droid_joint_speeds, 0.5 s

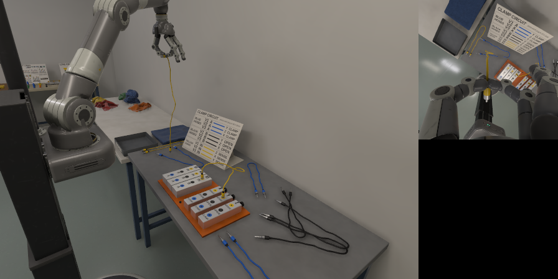R joints -28 33 12 49 -44 113 61, 603 366 1499, 9 6 -99, 48 -88 -1, 0, tips 0 -13 158, 30 94 176, 0 8 161, -30 94 176. Torso joints 984. Base. Camera -30 -865 1619, 56 72 -41, 80 -60 3

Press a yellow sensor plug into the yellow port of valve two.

[0.00, 0.00, 0.00, 0.00, 0.00, 0.00, 0.00, 1.00, 0.000, 0.000, 0.000, 0.000, 0.000, 0.000, 0.000, 0.000, 0.000, 0.000, 0.000, 0.000, 0.000, 0.000, 0.000, 0.000]
